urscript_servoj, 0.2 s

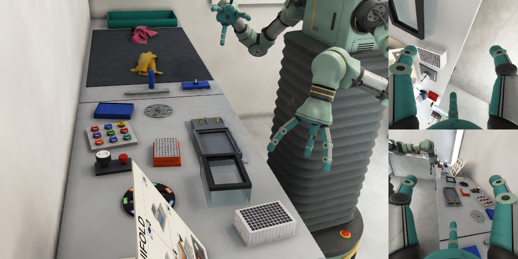R joints 9 38 21 128 -93 84 -130, 396 -208 290, 38 92 -7, 87 -38 -30, 142, tips 0 -82 147, 71 41 147, -71 41 147. L joints 36 66 -24 109 95 -120 104, 487 497 136, 34 23 -91, -70 -58 -41, 142, tips 0 82 147, 71 -41 147, -71 -41 147. Torso joints 415. Base. Camera 1034 1182 683, -30 -81 -50, -94 33 2
servoj([0.1555, 0.6619, 0.3714, 2.2352, -1.6316, 1.4689, -2.2666]) # right
rq_move(0) # right
set_thumb([0.000, -0.082, 0.147]) # right
set_index([0.071, 0.041, 0.147]) # right
set_middle([-0.071, 0.041, 0.147]) # right
servoj([0.6363, 1.1455, -0.4202, 1.9015, 1.6545, -2.0982, 1.8148]) # left
rq_move(0) # left
set_thumb([0.000, 0.082, 0.147]) # left
set_index([0.071, -0.041, 0.147]) # left
set_middle([-0.071, -0.041, 0.147]) # left
set_torso([0.415])
set_base([0.000, 0.000, 0.0000])

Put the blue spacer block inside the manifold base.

servoj([0.1544, 0.6619, 0.3728, 2.2369, -1.6311, 1.4690, -2.2659]) # right
servoj([0.6357, 1.1468, -0.4202, 1.9034, 1.6552, -2.0982, 1.8162]) # left
set_base([0.010, 0.009, -0.0877])
